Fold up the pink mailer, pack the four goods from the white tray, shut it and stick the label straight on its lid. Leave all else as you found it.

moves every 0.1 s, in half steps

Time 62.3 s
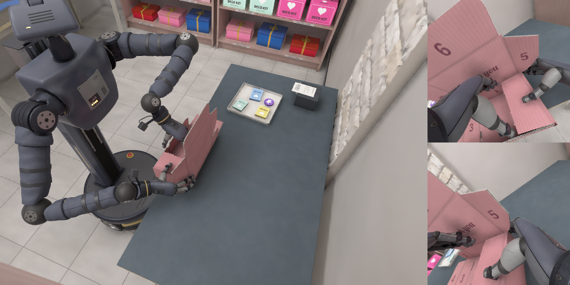C554 R472723382550524583585505447095t516491623i521596626m504606625r487607622l472605602e349719339 L468714403495599487405499532096t515512623i521394624m504394625r487393622l472396602e477652492

L499504496t500489502i500511501m500512500r500512500l500509504
L499510488i500511501
L497512485500502500500t500495500i500505500m500505500r500505500
L497512485t500498500r500502500
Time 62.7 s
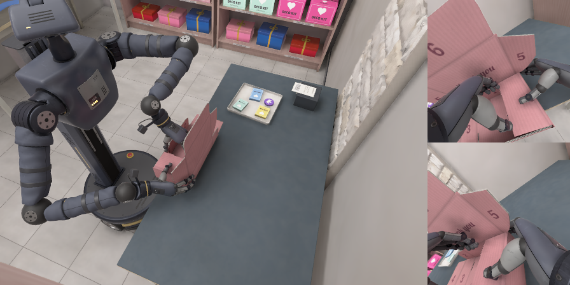C554 R472723382550523583585505447095t516491623i521596626m504606625r487607622l472605602e349720339 L467716401495599487405499532081t515501625i521405625m504404625r488404622l472404606e476653490

L497512485500502500500t500490501i500504501m500502500e496498481
L498512487t500497500i500502500m500501500e498498487
Ri499499500 L499518491t500491501i500505501m500503500
R501504494 L499526498498500501500t500505499i500498499m500501500l501502501
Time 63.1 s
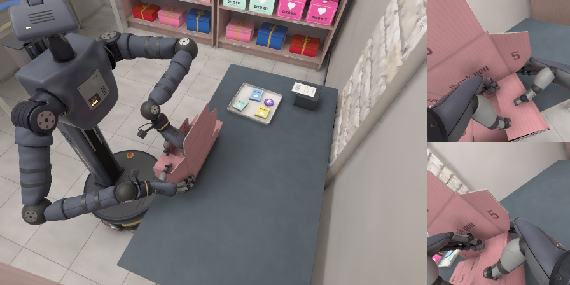C554 R472723382550523583585505447095t515491623i521596626m504606625r487607622l472605602e349720339 L467720398495599487406499533072t515494625i521408626m504406625r488405622l472405606e476654487

R496496471493500500500 L501530502494500502500
R489486441490496503500 L502530503491500504500
R479492434483492507500t498501500 L500522503i500499500m500499500
R469506443475488513500t503497501i501502500 Lm499499500
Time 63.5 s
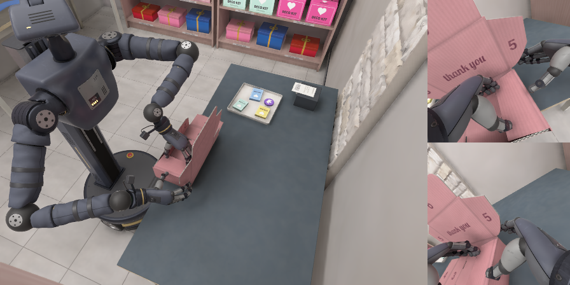C554 R470722373547531583586503450093t511493623i520596626m504606625r487607622l472605602e347708330 L467725399493598483406499533079t515500624i521405625m504406625r488405622l473406607e477659489

R459524478473484514500t504496501i501508499 Lm499499500
R452536512476486515500t503496500i501509498 L500504500498500501500
R462540540481490511500 L500518497489500505500
R480532551486492508500t501499500i500503499 L498534494480500510500
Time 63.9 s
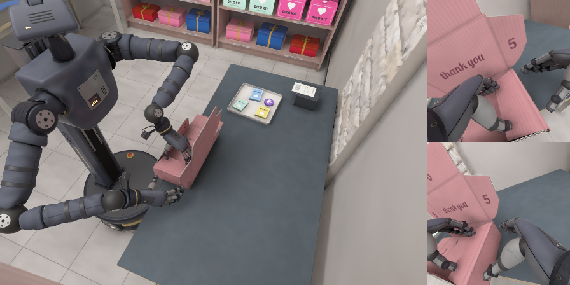C554 R460730375534551579591504458096t514488623i521605624m504606625r487607622l472605602e344701326 L467727398491597477406499533080t515500624i521405625m503406625r488405622l473406607e477661490

R494520539 L496542491474500512500
L494542485469500512500e498556528
L491540477468500513500i500501500e495560528
L488534474468500513500e492562523
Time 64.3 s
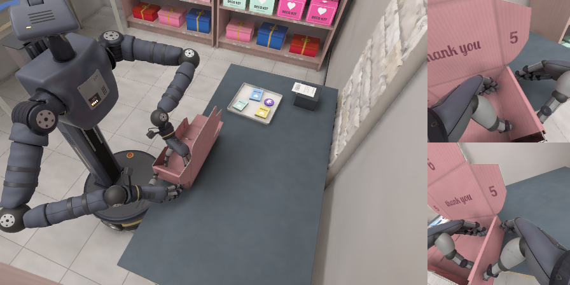C554 R459732378533553579591505459096t515488623i521606624m504606625r487607622l472605602e344704327 L465735393482588456406497534080t515501624i521405625m503405625r488405622l473406607e477673496

R501500502 L488520474474500512500t499500500e492548513
R502500503 L488506474481500508500e494534505
R502500506 L490496475488500504500e495518494
R503500508 L490490480
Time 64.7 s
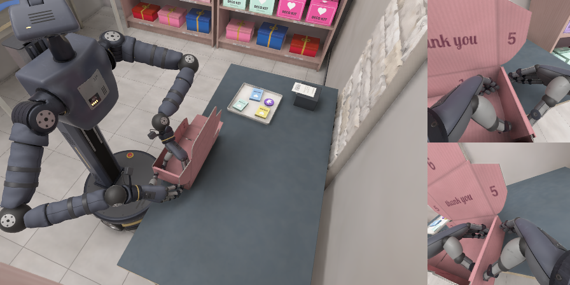C554 R460732378533553578591504459096t514487623i520606624m504606625r487607622l472605602e344704327 L463736388478581446406497534080t513501624i519406625m503405625r488405622l473406607e475680498

R503500510 L491488484i502501500
R504500512 L492488486t504500501
Ri502499500
L495494494t506500501i504502501
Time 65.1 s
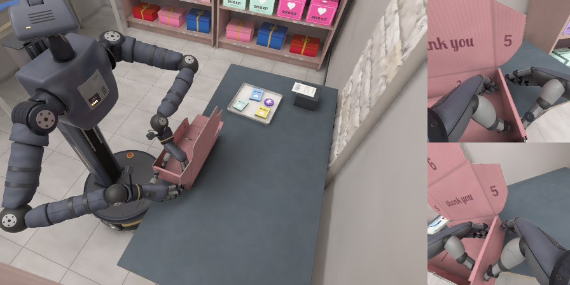C554 R460732379533553578591504459096t514487623i520606624m504606625r487607622l472605602e345705328 L462735387478581446406497534080t511500625i518405625m503405625r488405622l473406607e475680496

R500502510500498500500 Lt507500500
Rt502501501i503499501 Li504502501
R500504507 Lt504499500i503503500m501501500l500498500
R501504504i503498501 L496496491498500501500t503494501i502505500m501502500
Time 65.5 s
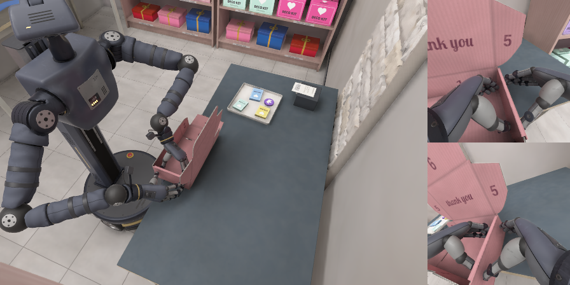C554 R460732379533553578591504459096t515488623i521607624m504606625r487607622l472605602e345705328 L462735387478581446406497533080t512501624i519405625m504406625r488405622l473405607e475680496

R501502502500496500500i502498500 L495496489t503492501i502505501m500503500
R500502500 L493496487498498501500t504494501i502504501m500501500
R500500500500496500500i502497501 L493498487t504497500i502503501
R500500500i502495502 L496504491496500501500t504500500i502502500m500499500
